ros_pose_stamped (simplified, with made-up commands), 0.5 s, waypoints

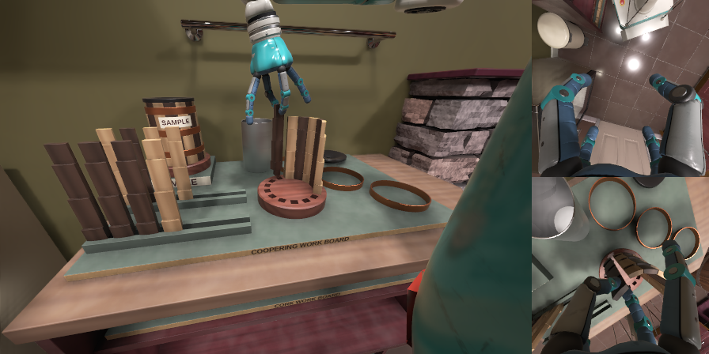R 414 -398 216, -11 -24 -96, -94 35 2, 2, tips 0 -8 122, 76 0 122, 0 7 122, -75 0 121. L 314 359 282, 1 -1 -100, -89 -46 0, 102, tips 0 58 123, 58 0 123, 0 -58 123, -58 0 123. Base. Head -46 26. Camera 140 -66 253, 62 -65 -43, -72 -69 0
right_pose: {position: {x: 0.4144, y: -0.3983, z: 0.2155}, orientation: {x: 0.567, y: -0.813, z: 0.069, w: 0.114}}
right_gripper: {position: 0.0017}
right_thumb: {thumb_x: 0.0000, thumb_y: -0.0080, thumb_z: 0.1219}
right_index: {index_x: 0.0757, index_y: 0.0000, index_z: 0.1223}
right_middle: {middle_x: 0.0000, middle_y: 0.0071, middle_z: 0.1224}
right_ring: {ring_x: -0.0754, ring_y: 0.0000, ring_z: 0.1214}
left_pose: {position: {x: 0.3136, y: 0.3593, z: 0.2816}, orientation: {x: 0.854, y: -0.520, z: 0.006, w: 0.003}}
left_gripper: {position: 0.1019}
left_thumb: {thumb_x: 0.0000, thumb_y: 0.0577, thumb_z: 0.1229}
left_index: {index_x: 0.0576, index_y: 0.0000, index_z: 0.1232}
left_middle: {middle_x: 0.0000, middle_y: -0.0576, middle_z: 0.1233}
left_ring: {ring_x: -0.0576, ring_y: 0.0000, ring_z: 0.1232}
base: {forward: 0.0000, left: 0.0000, turn_left: 0.000}
head: {pan: -0.807, tilt: 0.449}

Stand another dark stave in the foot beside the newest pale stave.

right_pose: {position: {x: 0.4061, y: -0.4023, z: 0.2083}, orientation: {x: 0.553, y: -0.823, z: 0.066, w: 0.111}}
right_gripper: {position: 0.0000}
right_thumb: {thumb_x: 0.0000, thumb_y: 0.0119, thumb_z: 0.1069}
right_index: {index_x: 0.0756, index_y: 0.0000, index_z: 0.1223}
right_middle: {middle_x: 0.0000, middle_y: -0.0224, middle_z: 0.0980}
right_ring: {ring_x: -0.0750, ring_y: 0.0000, ring_z: 0.1216}
left_gripper: {position: 0.1023}
left_thumb: {thumb_x: 0.0000, thumb_y: 0.0578, thumb_z: 0.1226}
left_index: {index_x: 0.0580, index_y: 0.0000, index_z: 0.1239}
left_middle: {middle_x: 0.0000, middle_y: -0.0580, middle_z: 0.1239}
left_ring: {ring_x: -0.0580, ring_y: 0.0000, ring_z: 0.1239}
